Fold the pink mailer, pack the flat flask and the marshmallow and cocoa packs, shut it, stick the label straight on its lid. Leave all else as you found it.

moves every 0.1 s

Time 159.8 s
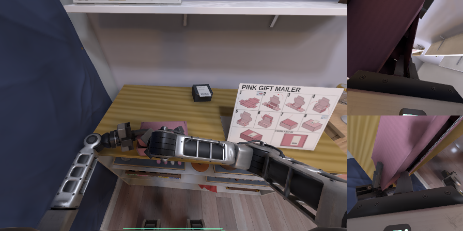C548 R480614310474587543570547447000e563585284 L476609325593517534503408538009e424602234 E500548

R504481490498498499500
R508463483496495497500
R513455499495493497500
R516462522494493497500e506478520
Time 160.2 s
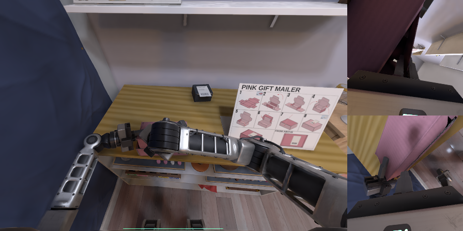C548 R483601307475589537575543449000e563582287 L477610325593517533503407537009e424602234 E500548

R513485538494494496500e509480517 L500502500500500500500
R507509540494494497500
R503521524496496498500
R501519505 L500501500500500500517
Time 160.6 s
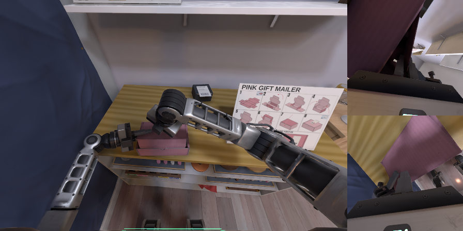C548 R487600320476593529580536452000e566576291 L477610325593517533503407537009e424602234 E500548

R500512496
hold
hold
R500501500 L496499500
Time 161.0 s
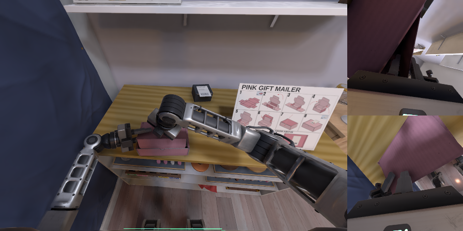C548 R487604320476593528581536453000e566578290 L477610324593517533504407537026e424602234 E500548

L473496495
L450493491
L449490493
R500502499 L463488498499500500500
